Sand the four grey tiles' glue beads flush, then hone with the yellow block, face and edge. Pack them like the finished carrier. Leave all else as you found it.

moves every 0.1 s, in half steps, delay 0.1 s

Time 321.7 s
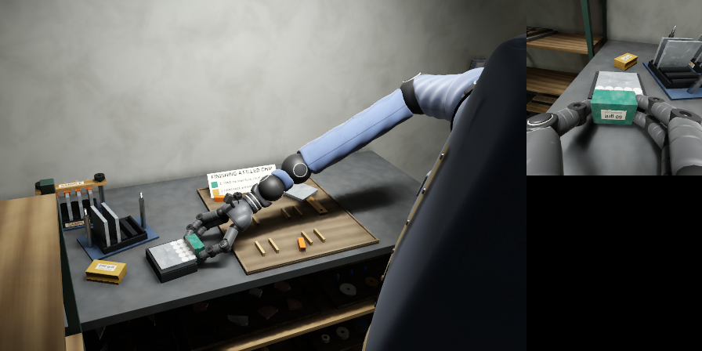C527 R465687504426548454448501585061t500457675i515540677m485541677e620587569

hold
R517496505
R535494517
R550492525
R553490528
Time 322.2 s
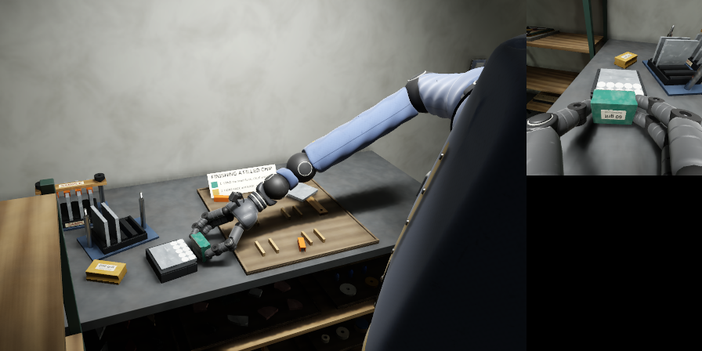C527 R473686508426549454448501585061t500457675i515540677m485540677e627585569

R547492527
R535492519
R520494509
R511496504
hold
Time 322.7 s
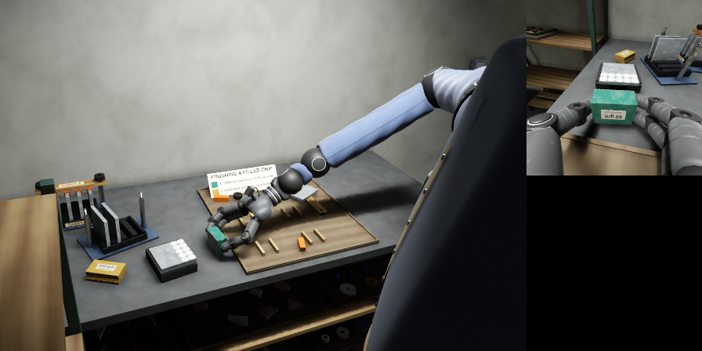C527 R480685512426548454448501585061t500457675i515540677m485540677e635582568

hold
hold
R498480500507496503500e498488502
R491464505517490505500e497478505
R474470518543474514500e479480507
R460488531570456521500e457482511
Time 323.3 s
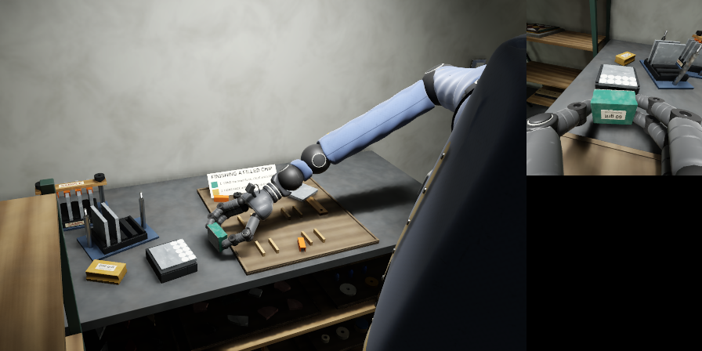C527 R477680514427551455440485578061t500457675i515540677m485540677e633578569

R449496538583444526500
R448496541583438527500
R451498538581436526500
R451496538581434524500e425470510
R449496538578430522500
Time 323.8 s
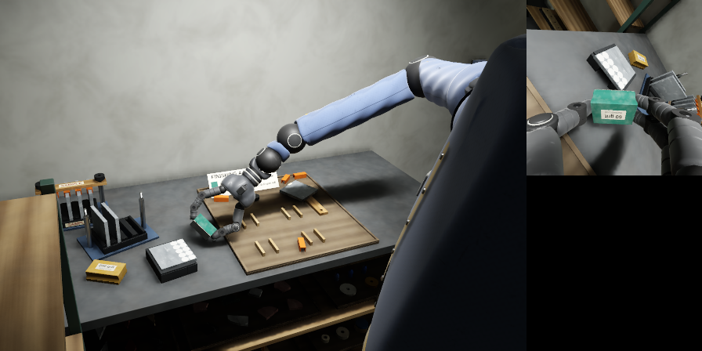C527 R464681526437567460427432502061t500457675i515540677m485540677e616573572

R449496538576426521500
R449498536574424519500
R449498536572422517500e405458499
R449498536569418516500e398448494
R449496536565416514500e393452490
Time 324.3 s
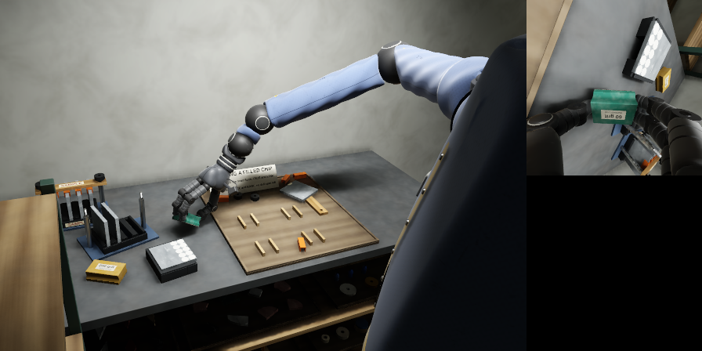C527 R452682536448579467466445424061t500457675i515540677m485540677e592562572

R449498536563414512500e392450484
R453500536558414509500e391450479
R460502531552420508500e401458473
R469508523541432506500e422478478
R480518513525458502500e449512486
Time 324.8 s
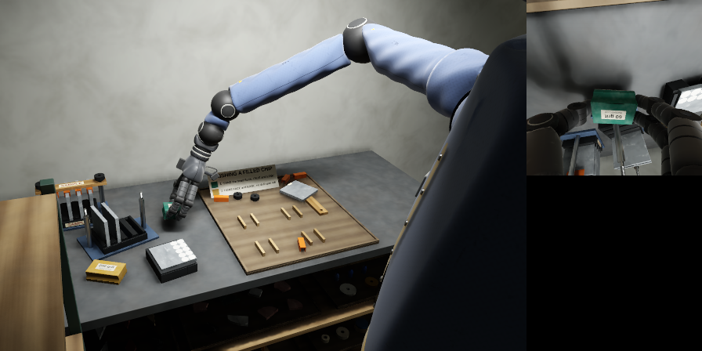C527 R439684546462589475541492409061t500457675i515540677m485540677e567550566

R487524508510484500500e470530492
R496532503
R500530498
R500516498
hold
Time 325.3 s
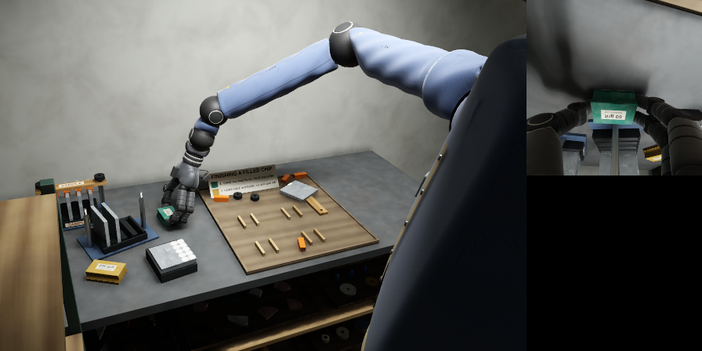C527 R437691549465591477553499415061t500457675i515540677m485540677e563555565

hold
Rt500516497i500489498m500487497
Rt500505500i500496500m500496500
R501500496t500499500i500501500m500501500
Rt500498500i500502500m500502500
